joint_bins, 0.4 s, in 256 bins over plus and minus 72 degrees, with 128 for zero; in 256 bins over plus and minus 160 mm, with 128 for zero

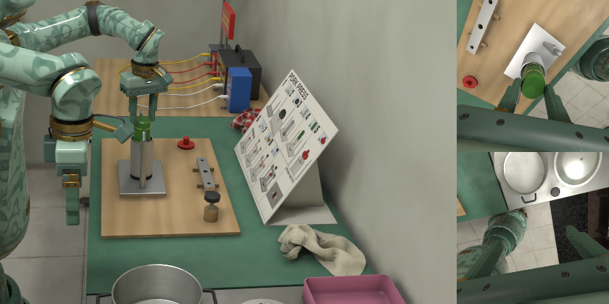R joints 32 145 -14 135 163 -82 39, 278 -368 298, 0 0 -100, 0 -100 0, 110. L joints 108 48 -89 119 139 -118 42, 424 200 196, -2 2 -100, -93 -37 1, 41. Torso joints 286. Base. Camera 329 -1328 875, 19 88 -45, 98 -17 8

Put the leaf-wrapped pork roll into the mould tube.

128 128 128 128 128 128 128 255 115 129 129 130 113 133 126 91 128 128 128 128
